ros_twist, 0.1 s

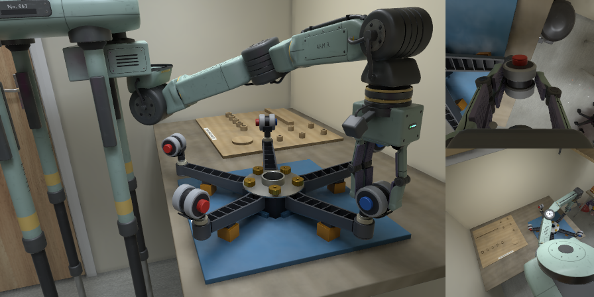R 549 -571 150, 0 -2 -100, 29 -96 2, 49. Base. Camera 197 -978 419, 21 91 -35, 97 -25 -6

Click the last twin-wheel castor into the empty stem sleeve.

twist: {linear: {x: 0.000, y: 0.000, z: 0.000}, angular: {x: 0.00, y: 0.00, z: 0.00}}
gripper: {position: 0.040}
cmd_vel: {linear: {x: 0.000, y: 0.000}, angular: {z: 0.00}}
